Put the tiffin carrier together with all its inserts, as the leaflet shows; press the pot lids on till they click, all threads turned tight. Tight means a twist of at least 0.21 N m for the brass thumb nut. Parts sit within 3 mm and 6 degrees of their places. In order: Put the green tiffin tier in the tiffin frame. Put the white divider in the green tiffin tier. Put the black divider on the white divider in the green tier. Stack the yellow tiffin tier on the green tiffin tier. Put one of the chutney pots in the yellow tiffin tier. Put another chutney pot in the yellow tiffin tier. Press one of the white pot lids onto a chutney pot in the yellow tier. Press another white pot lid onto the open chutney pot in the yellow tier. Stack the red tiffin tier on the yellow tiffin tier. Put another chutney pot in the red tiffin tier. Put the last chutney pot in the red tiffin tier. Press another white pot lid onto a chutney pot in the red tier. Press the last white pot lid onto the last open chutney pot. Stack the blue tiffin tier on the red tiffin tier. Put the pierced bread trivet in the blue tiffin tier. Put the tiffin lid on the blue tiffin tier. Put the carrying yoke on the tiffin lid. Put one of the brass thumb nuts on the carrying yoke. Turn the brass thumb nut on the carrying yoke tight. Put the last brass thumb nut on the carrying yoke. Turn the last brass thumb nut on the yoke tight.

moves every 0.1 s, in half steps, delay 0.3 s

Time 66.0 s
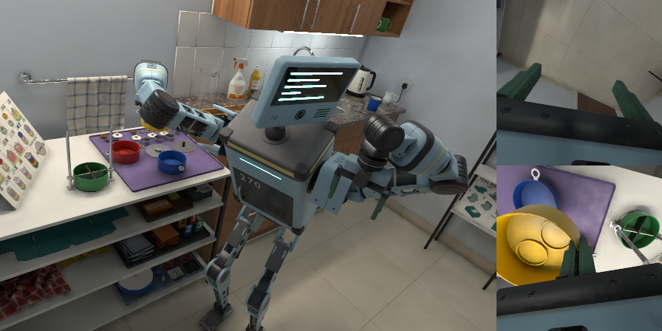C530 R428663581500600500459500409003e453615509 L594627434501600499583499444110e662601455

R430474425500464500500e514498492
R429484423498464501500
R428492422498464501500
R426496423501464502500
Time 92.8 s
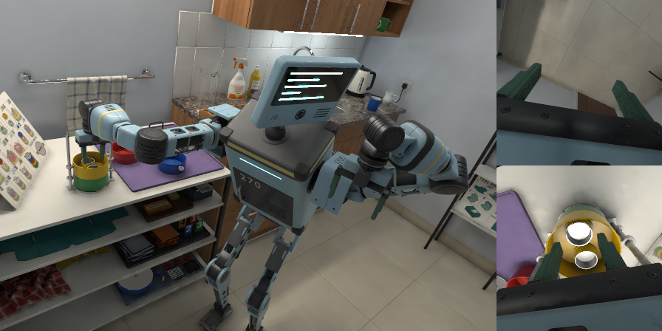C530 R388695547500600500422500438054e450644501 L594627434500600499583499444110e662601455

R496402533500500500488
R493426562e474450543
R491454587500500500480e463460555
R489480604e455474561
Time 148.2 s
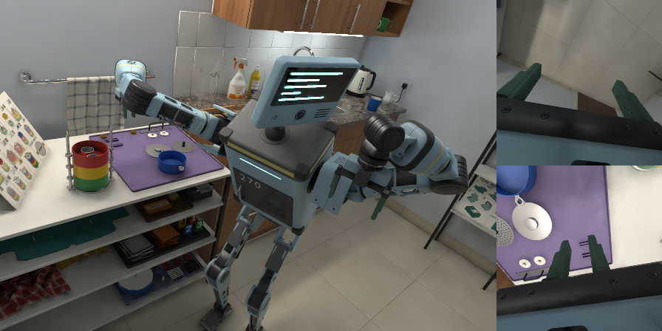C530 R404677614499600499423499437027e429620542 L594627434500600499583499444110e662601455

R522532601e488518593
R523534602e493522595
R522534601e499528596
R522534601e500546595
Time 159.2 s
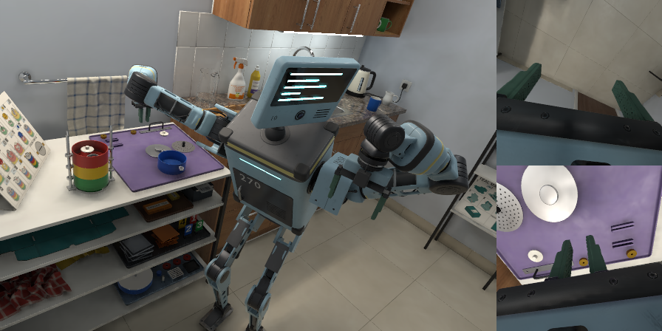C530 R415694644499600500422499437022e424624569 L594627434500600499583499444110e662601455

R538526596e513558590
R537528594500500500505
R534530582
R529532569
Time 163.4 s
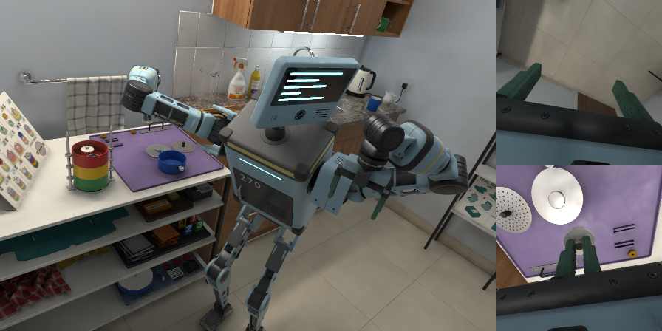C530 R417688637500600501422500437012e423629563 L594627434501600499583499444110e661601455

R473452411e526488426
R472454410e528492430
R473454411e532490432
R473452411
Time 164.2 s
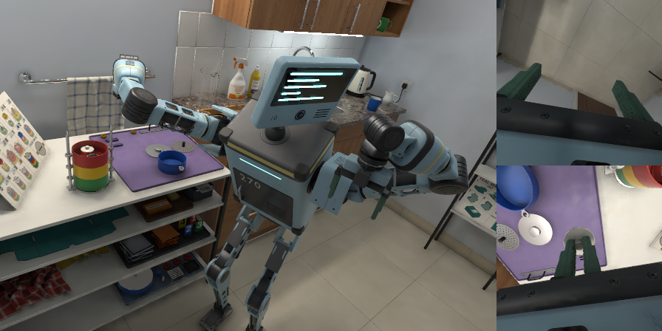C530 R403666596500600501422500437012e435624526 L594627434501600499583499444110e661601455

R471470403e542478461
R471480403e542478466
R470490402e539486468
R470502402e527508468
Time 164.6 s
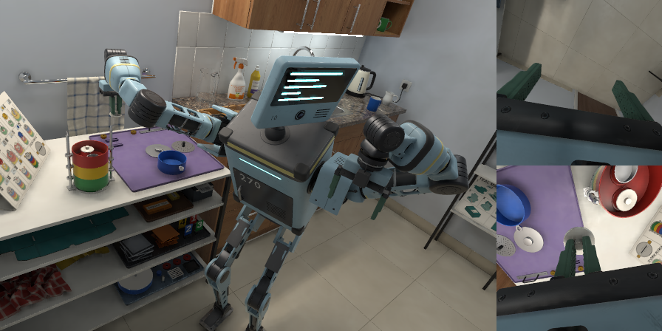C530 R398658577500600500422501437012e442620518 L594627434501600499583499444110e661601455

R472526410e518524468
R475550422
R484578449
R493594476
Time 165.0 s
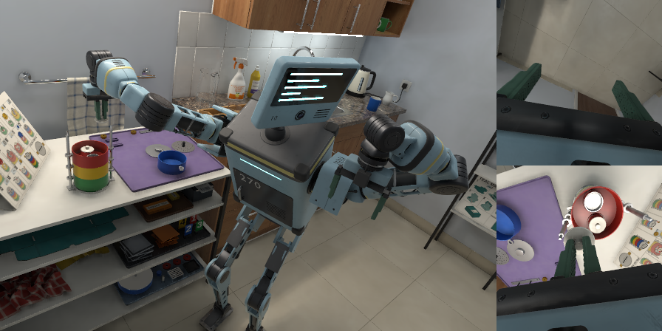C530 R391657556500600501422501437012e449619510 L594627434500600499583499444110e661601455

R499596494
R499588498e501542486
R500570500
R501548502
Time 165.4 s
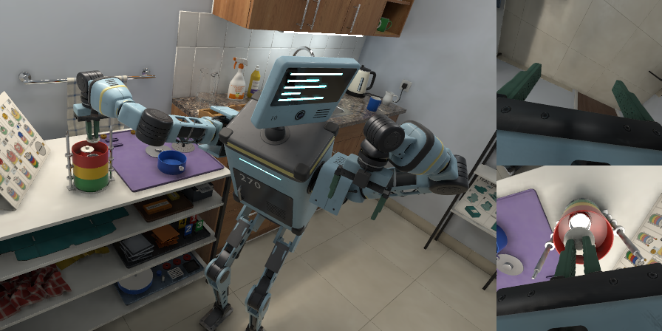C530 R388675547500600500422501437012e451628504 L594627434501600499583499444110e661601455

R501526502
hold
R500500500
hold
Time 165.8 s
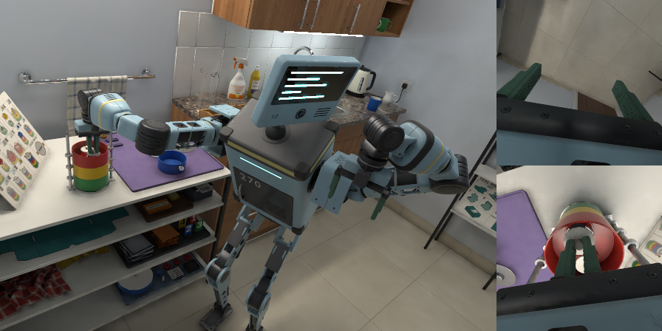C530 R388689547500600500422500437012e450637502 L594627434501600499583499444110e662601455

hold
R500504500
R498508501
R498510501
R500510500
R500510500
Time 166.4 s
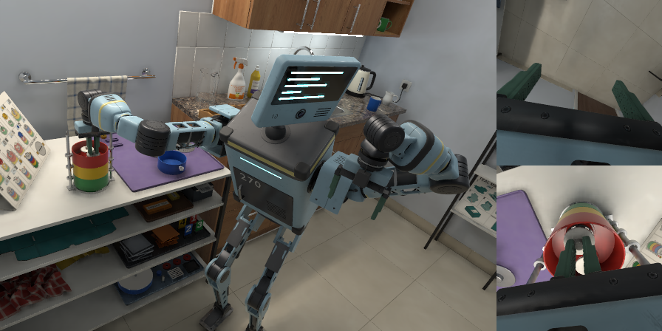C530 R388689547500600500422500437012e450637502 L594627434500600499583499444110e662601455

R500510500
R500510500
R500514500
R500518500
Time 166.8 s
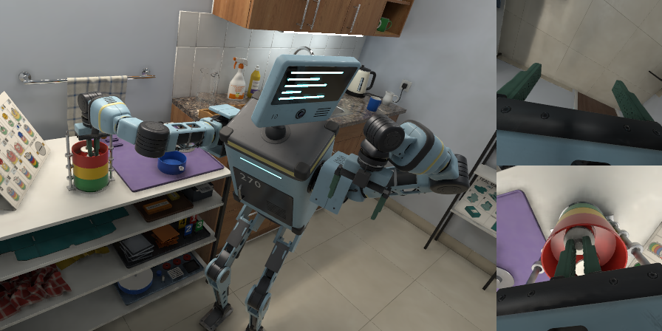C530 R388691547500600500422500437012e450638502 L594627434500600499583499444110e662601455

R500522500
R500526500
R500530500499500498500
R498502501
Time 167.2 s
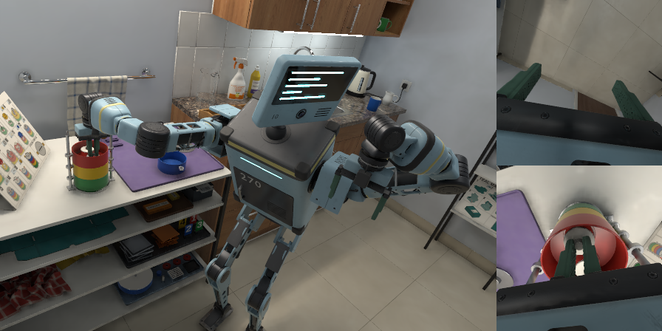C530 R388692547500600500422500437012e450639502 L594627434500600499583499444110e662601455

hold
hold
hold
hold
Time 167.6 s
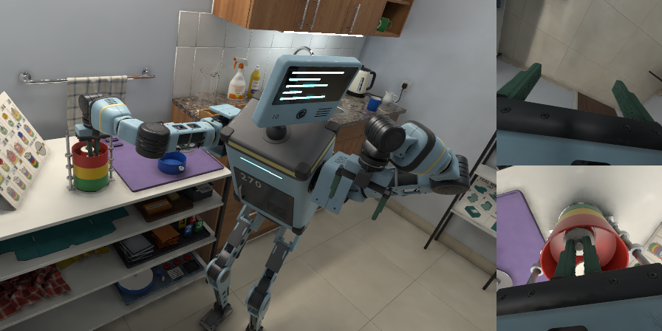C530 R388692547500600500422500437012e450639502 L594627434500600499583499444110e662601455

hold
R500500500500500500510
hold
hold
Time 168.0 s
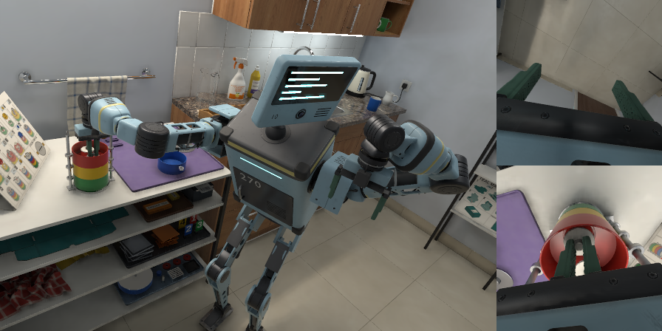C530 R388692547500600500422500437012e450639502 L594627434500600499583499444110e662601455

hold
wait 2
R500472500
R503442501
R514420504500502500500
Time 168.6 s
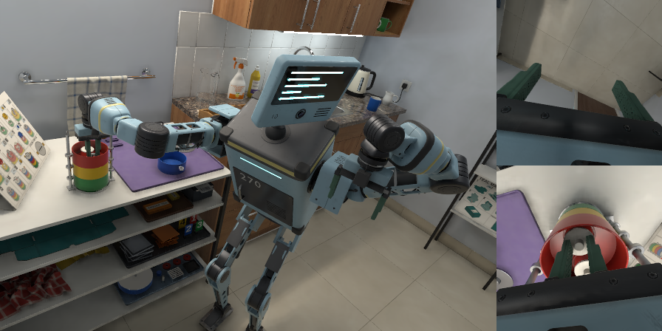C530 R388692547500600500422500437022e450639502 L594627434500600499583499444110e662601455

R529412506500504500500e518452499
R555428511500506500500e536456486
R580454518500510500500
R594480526500512500500
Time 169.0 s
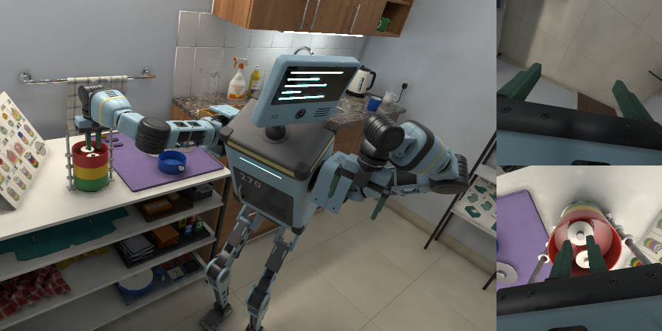C530 R390679547500600500422500438022e452631502 L594627434501600499583499444110e662601455

R597500531500514500500
R589520545501514497500
R577534559501514497500e504506495
R562544570501514497500e481504511
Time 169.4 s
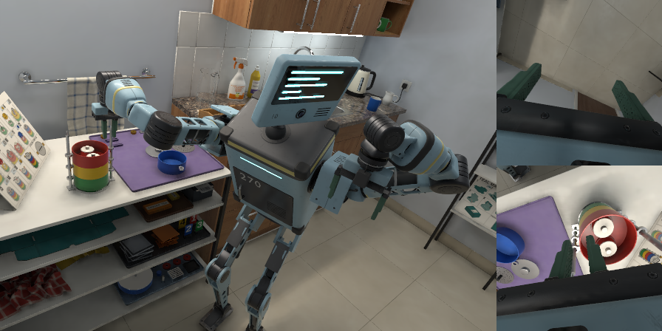C530 R405670551499600499418499443022e459627498 L594627434501600499583499444110e662601455

R549550578502514499500e465508519
R539554582502512499500
R534556585502512499500
R528556586500514500500
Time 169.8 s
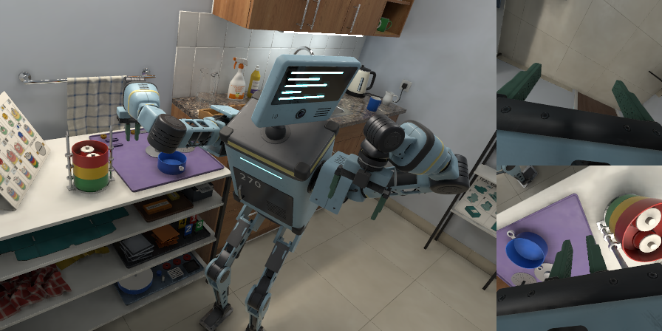C530 R422676562500600499412499452022e461628497 L594627434500600499583499444110e662601455

R525556585500514500500
R528554583502512499500
R533552580502512499500
R539552565500510500500
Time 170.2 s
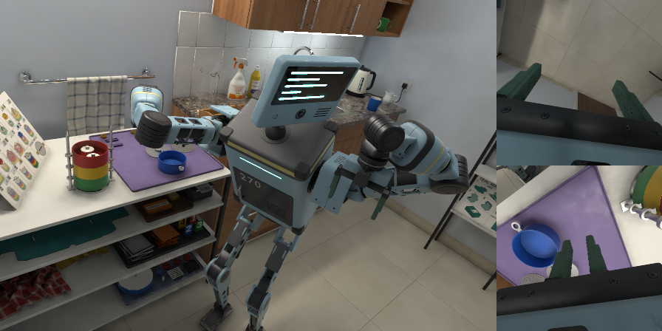C530 R430690583500600499407499462022e444631510 L594627434500600499583499444110e662601455

R539552551500508500500
R525548527
R510540508
R500524500
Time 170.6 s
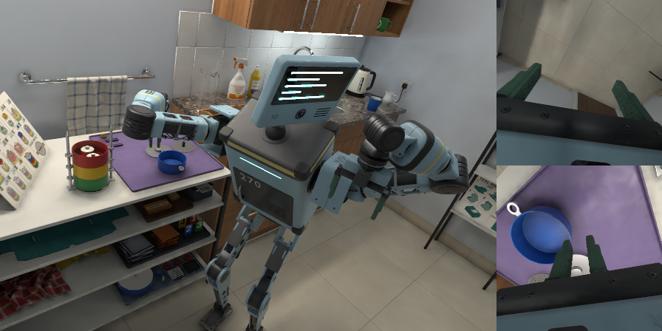C530 R437700597500600499405500469022e434634521 L594627434500600499583499444110e662601455

R500508500
R500500500500502500500
hold
hold
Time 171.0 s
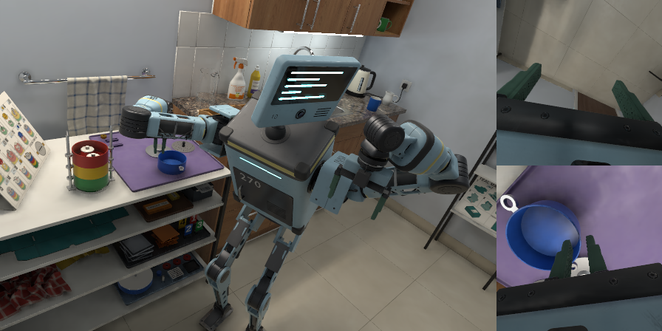C530 R441709601500600500404500471022e430638526 L594627434500600499583499444110e662601455

R500520500
R500540500
R500544500
R499538498
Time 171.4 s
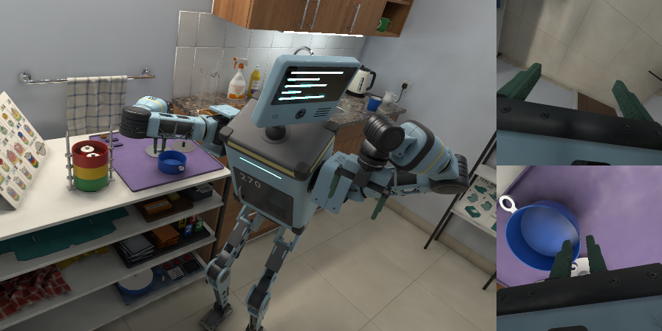C530 R441709601500600500404500472022e430639527 L594627434500600499583499444110e662601455

R500530500
R500524500
R500514500
hold
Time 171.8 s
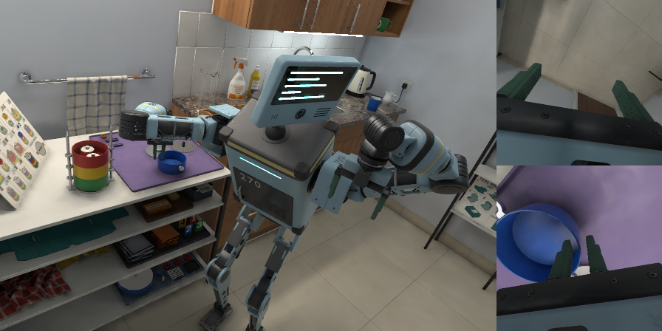C530 R441717601500600500404500472022e429642527 L594627434500600499583499444110e662601455

hold
R500498500501500502478
hold
R500500500
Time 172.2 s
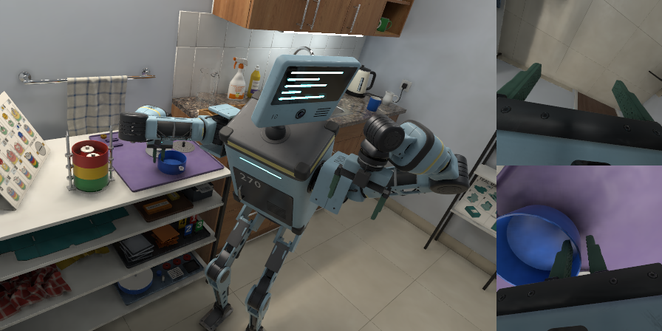C530 R441721601500600500404500472022e429643528 L594627434500600499583499444110e662601455

hold
hold
R500500500500500500500
hold
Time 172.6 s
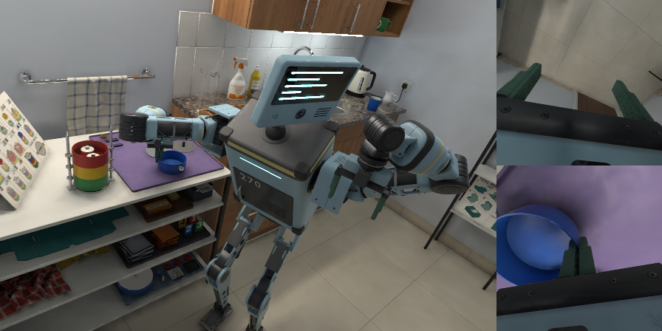C530 R441720601500600500404500472003e429643528 L594627434500600499583499444110e662601455

hold
R496474498500498500500
R491444493500494500500
R479424484500482500500
R469416474500472500500
R468416465500466500500e539454456
R472420461500464500500
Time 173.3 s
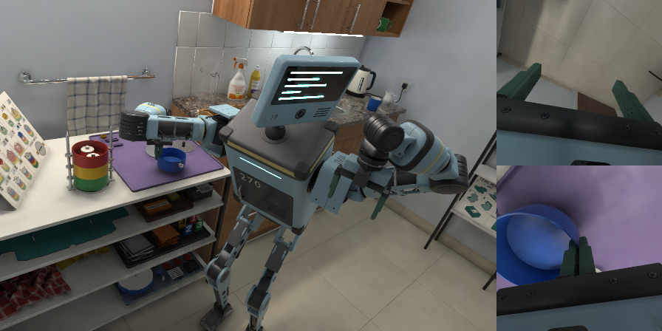C530 R439713600500600500405500468003e432638524 L594627434501600499583499444110e662601455

R474420460500464500500
R477422460501464497500
R474420460501464497500
R472420461500464500500
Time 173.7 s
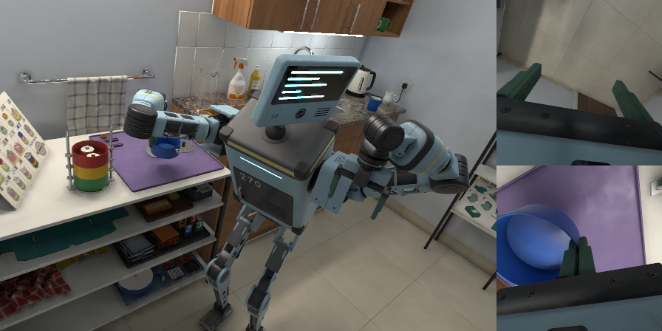C530 R432694592499600500417499445003e440629515 L594627434501600499583499444110e662601455

R470422462498464501500
R470424462500464500500
R467426459500464500500
R465434456500464500500
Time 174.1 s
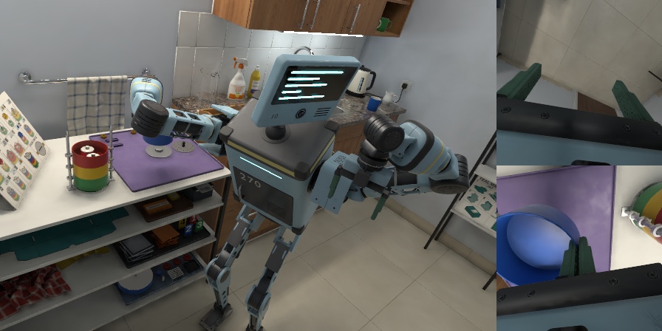C530 R427679584500600500432500426003e447623510 L594627434501600499583499444110e662601455

R461444453500464500500e529470494
R459450450500464500500
R456460445500464500500
R454468441500464500500
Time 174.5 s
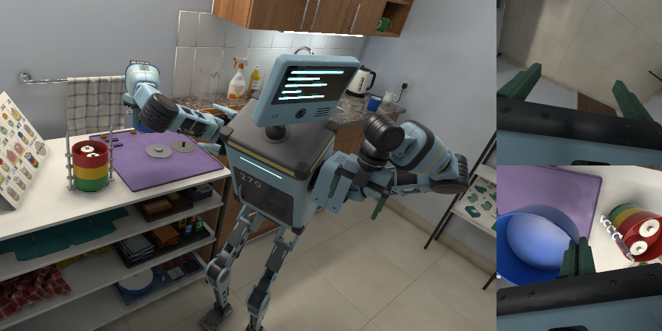C530 R419662574500600500458500409003e455615507 L594627434501600499583499444110e662601455

R448478436500464500500
R445486435500464500500
R442494430500464500500e503500498
R442498430501466502500
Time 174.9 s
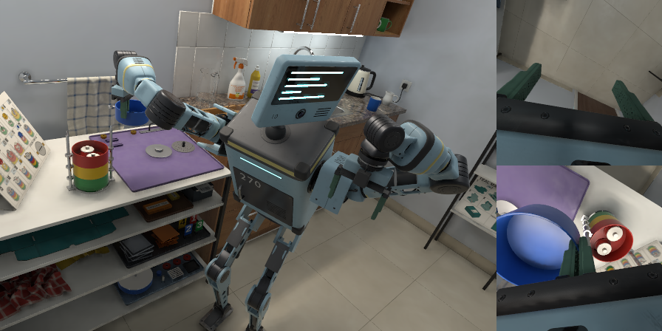C530 R410654564500600500481500402003e458613506 L594627434500600499583499444110e662601455

R443500427501464502500
R446508432498466501500
R459534450498476501500
R475558470500486500500e494526490
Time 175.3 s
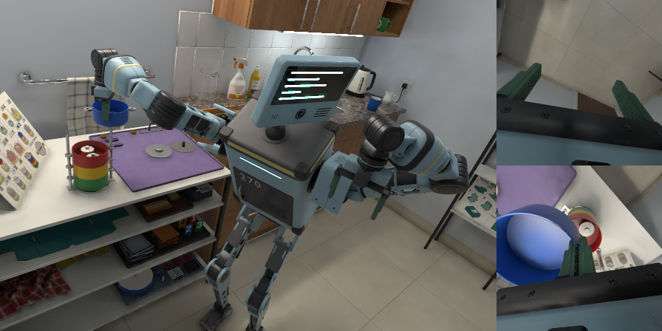C530 R397652549500600500509500400003e459613505 L594627434500600499583499444110e662601455

R488560488e498522489
R497546499e501520490
R501524502501500502500
hold
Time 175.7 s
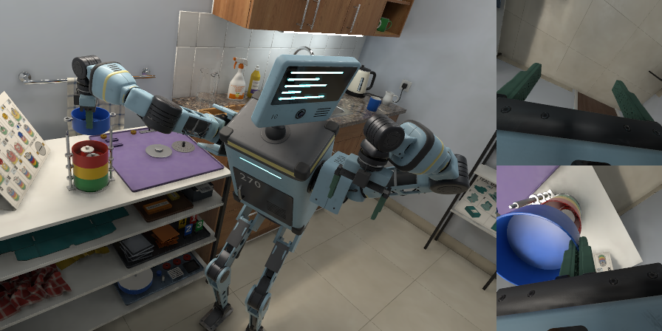C530 R388659538500600500528500404003e456617505 L594627434500600499583499444110e662601455

R500498500
hold
R501502502
R501508502
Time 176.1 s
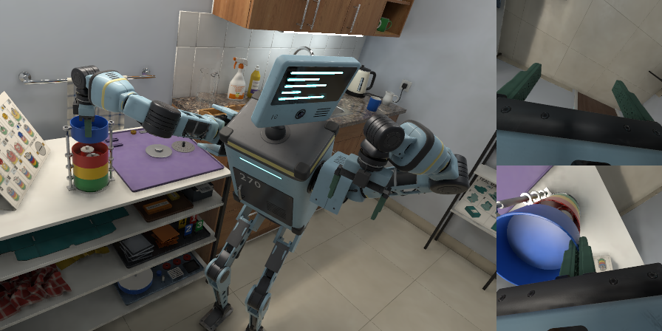C530 R388665537500600500528500404003e456620503 L594627434500600499583499444110e662601455

R501516502500498500500
R501520502
R501522502
R500522500
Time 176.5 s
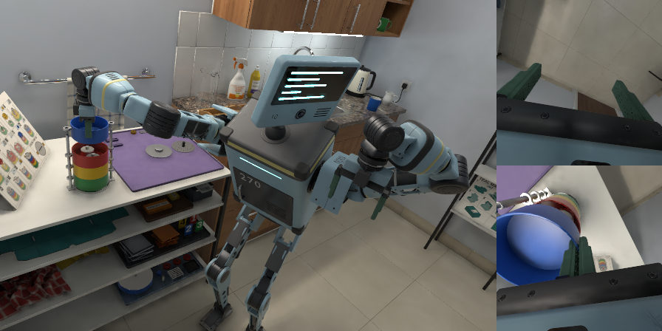C530 R388667538500600500529500404003e456621503 L594627434500600499583499444110e662601455

R500520500
hold
R500502500
hold
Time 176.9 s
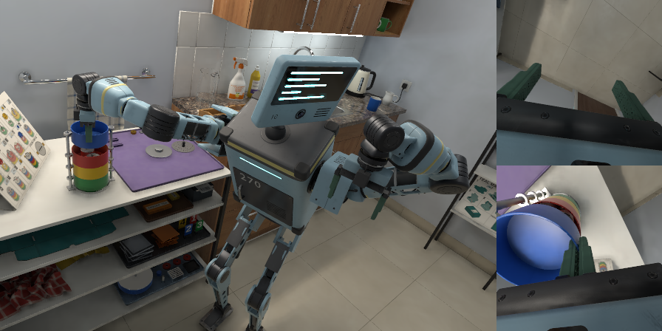C530 R388672538500600500529500404003e456623502 L594627434500600499583499444110e662601455

hold
R500514500
R500528500
R500530500
R500524500
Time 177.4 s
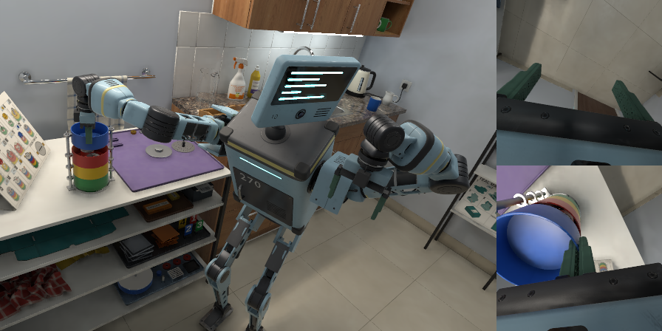C530 R388674538500600500529500404003e456624502 L594627434500600499583499444110e662601455

R500518500
R500514500
hold
hold
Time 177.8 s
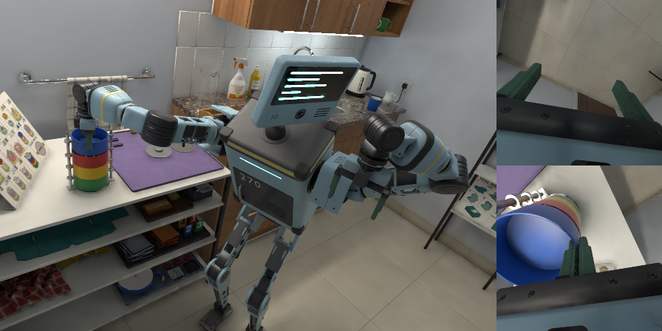C530 R388679538500600500529500404003e455627501 L594627434500600499583499444110e662601455

hold
R500500500500500500512
hold
hold
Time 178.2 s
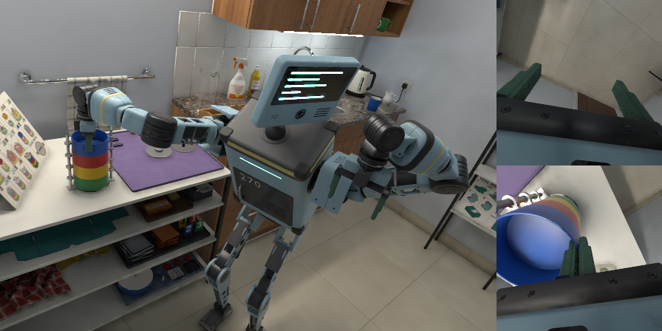C530 R388681538500600500529500404003e455628501 L594627434500600499583499444110e662601455

hold
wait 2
R506472503e508478502
R518446508500504500506
R548446518500512500500
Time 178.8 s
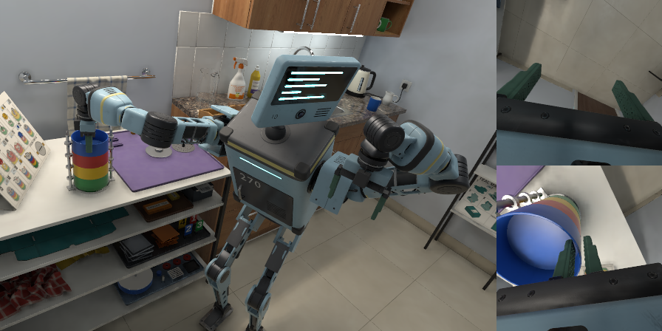C530 R388681538500600500529500404015e455628501 L594627434500600499583499444110e662601455

R577466531500518500500
R591484544500522500500
R592500553500524500500e540492481
R584512567502526499500e519494493
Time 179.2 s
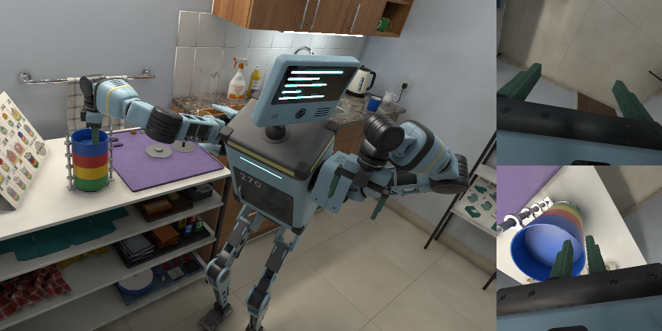C530 R395671541500600500523500403021e459623500 L594627434501600499583499444110e662601455

R570520579501526497507e496494505
R556526590499526498500e472494516
R547530595502524499500e456496528
R541532597502524499500
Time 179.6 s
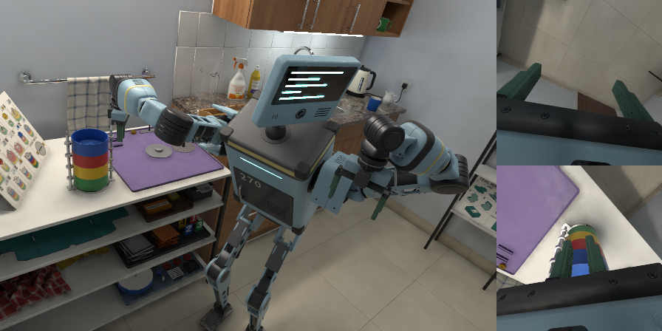C530 R414672553499600500505500400023e467621496 L594627434501600499583499444110e662601455

R541530597502524499500
R539530598500524500500
R539532598500524500500
R538532596502524499500
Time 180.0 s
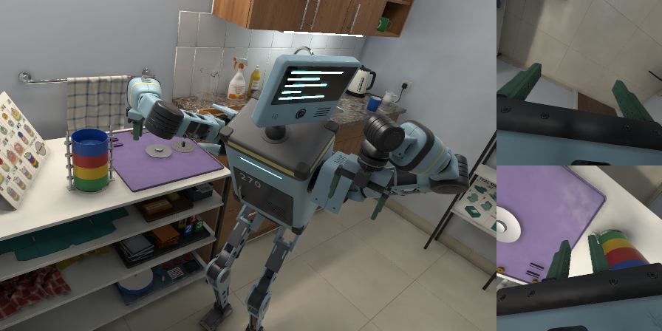C530 R426679576499600500484500401028e455619505 L594627434500600499583499444110e662601455

R538530596502524499500
R538530596500524500500e437494593
R540530595500524500500e443496596
R543530596502524499500e448504605
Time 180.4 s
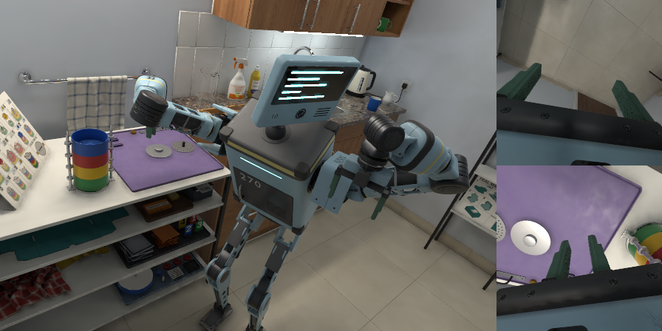C530 R433685594500600500469500405028e443619516 L594627434500600499583499444110e662601455

R541530597502524499500
R541530597500524500500
R540530595501524502500
R540530595503524501500
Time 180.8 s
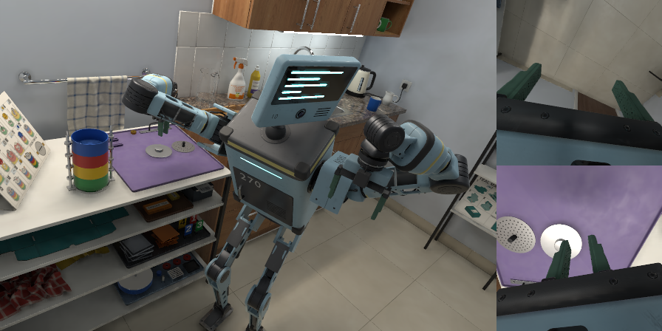C530 R443691615500600500452500412028e431619538 L594627434500600499583499444110e662601455

R540528595502524499500
R540530595500524500500
R538532596500524500500
R535532586500522500500
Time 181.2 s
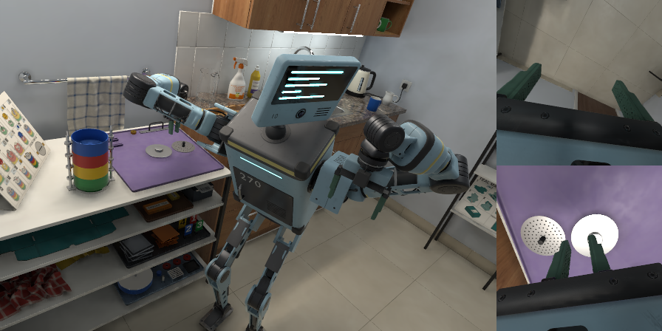C530 R453699638500600500435500424028e424624570 L594627434500600499583499444110e662601455

R530534571503518501500
R517538541503510501500e505538544
R505538513
R500524500
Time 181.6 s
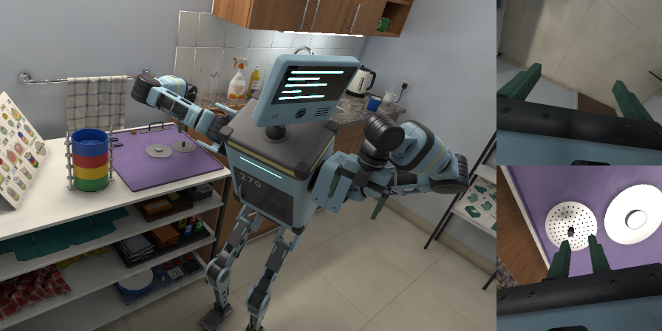C530 R460705655500600499424499435028e425631587 L594627434500600499583499444110e662601455

R499508498
hold
hold
R498524501
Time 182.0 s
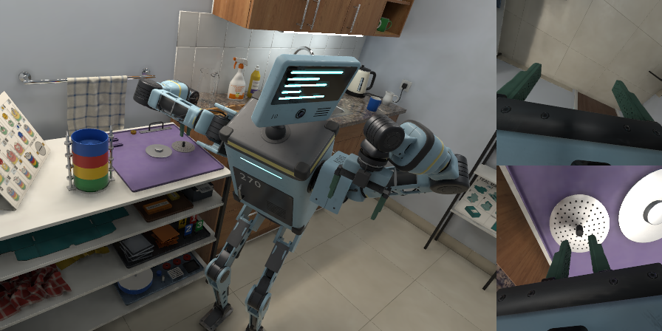C530 R462711659500600500422500437028e426637594 L594627434500600499583499444110e662601455

R498546501
R500550500
R500544500500502500500
R500536500
R500526500
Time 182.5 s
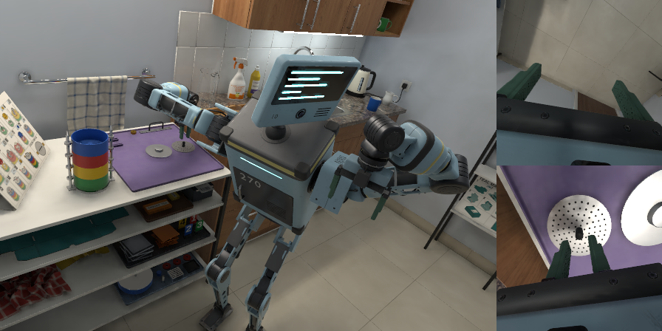C530 R462718659499600500422500437028e426638596 L594627434500600499583499444110e662601455

R500514500
hold
hold
R499500498500500500472
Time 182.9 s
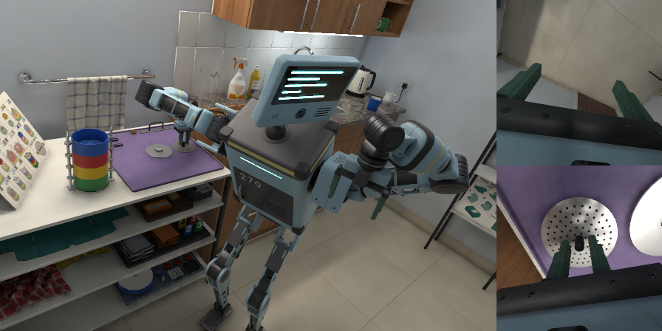C530 R462724659500600500422500438028e427639597 L594627434500600499583499444110e662601455

hold
hold
hold
hold
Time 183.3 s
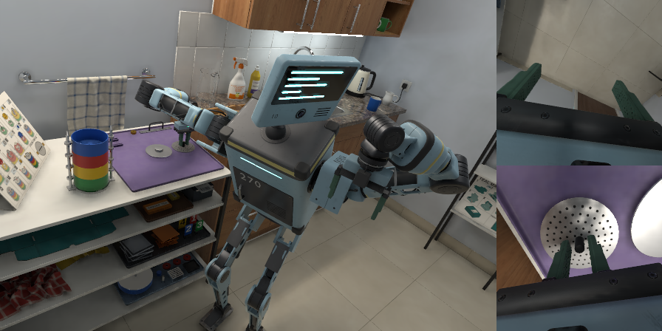C530 R462725659500600500422500438019e427639598 L594627434500600499583499444110e662601455

hold
R498470497
R494440490
R481424472
R467420452
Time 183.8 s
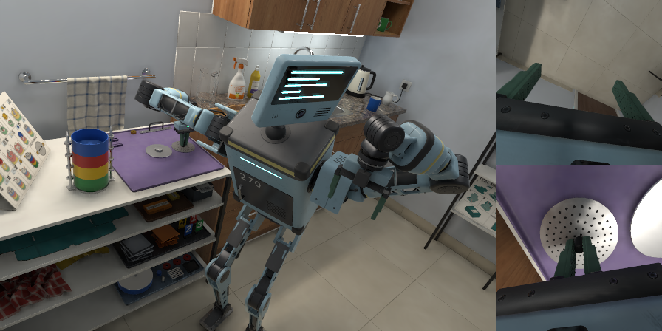C530 R462724659500600500422500438013e427639597 L594627434500600499583499444110e662601455

R453428437
R447440427
R445446423
R445446423
